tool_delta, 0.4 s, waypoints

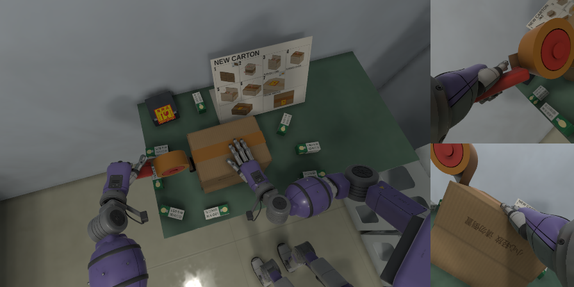R 93 855 223, -26 88 41, -33 -47 81, 30, tips 56 104 74, 27 144 96, 3 155 100, -19 146 95. L -278 747 185, -19 92 35, 0 36 -93, 0, tips 64 -96 79, 21 -35 74, 4 -36 68, -12 -39 62. Base. Camera 987, 0 94 35, 100 0 0

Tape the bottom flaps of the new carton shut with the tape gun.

R497494510505499501497t497500502i499499502m502494506r500489511 L523474456493476511500t500501501i501498493m500496492r500497496 B500500500
